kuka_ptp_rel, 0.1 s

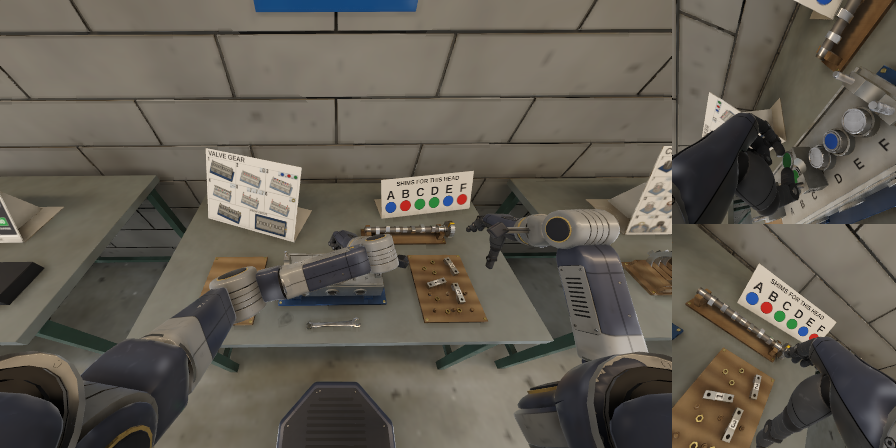R joints 82 49 -64 104 49 -82 2, 467 -391 247, 0 0 -100, 100 0 0, 96, tips 15 -12 123, 21 106 124, 4 106 125, -13 107 122, -28 104 102. L joints -8 49 -69 77 1 -107 57, 483 -8 160, -2 46 -89, -100 -2 0, 9, tips 18 -29 107, 18 -62 109, 7 -44 65, -10 -42 57, -22 -41 52. Torso joints 684. Base. Head 0 49. Camera 112 -3 742, 66 0 -75, 0 -100 0

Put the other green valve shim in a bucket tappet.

L: PTP_REL {A1 -0.33, A2 -0.70, A3 -0.39, A4 -1.21, A5 -0.58, A6 1.26, A7 0.57}
L: GRIP(0.0)
